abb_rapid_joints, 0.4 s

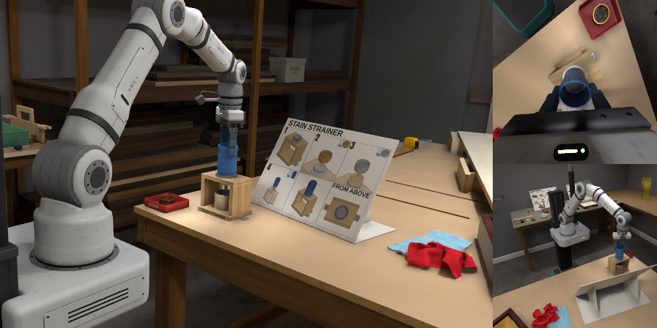R joints -12 36 82 0 63 42, 656 129 192, 0 0 -100, 50 86 0, 55. Torso joints 499. Camera -486 -833 506, 77 60 -23, 62 -78 5
MoveAbsJ [-12.2,35.7,81.7,0.0,62.7,42.5], vmax, fine, tool0;
g_MoveTo 55.4;
Set_torso [498.8];

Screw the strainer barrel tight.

MoveAbsJ [-12.2,35.8,81.7,0.0,62.5,95.7], vmax, fine, tool0;
g_MoveTo 45.6;
